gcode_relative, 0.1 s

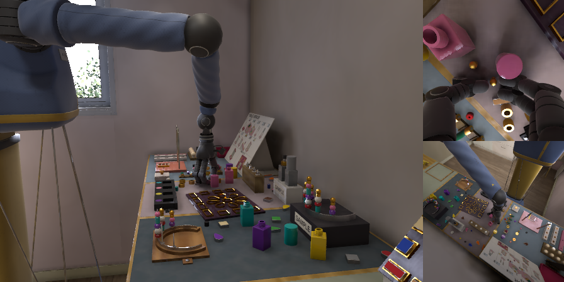R 693 -77 6, 1 -1 -100, -71 -70 0, 16, tips 0 -20 159, 15 18 160, -15 19 161. Camera 384 -1392 393, 24 96 -15, 97 -24 -1

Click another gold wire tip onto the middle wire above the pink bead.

G91 G1 X0.0 Y0.0 Z0.0 A0.0 B0.0 C0.0 S7.1
M100 (thumb) 0.0 2.9 0.0
M100 (index) 0.0 -2.6 0.0
M100 (middle) 0.0 -3.1 0.0
